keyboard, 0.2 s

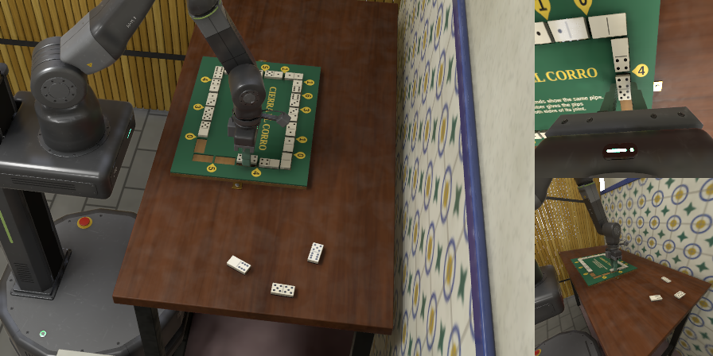R -29 1337 1248, 0 100 0, -13 0 -99, 23. Base. Camera 1373, 1 75 66, 100 -1 0

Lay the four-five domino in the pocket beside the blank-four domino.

> a1 f4 x8
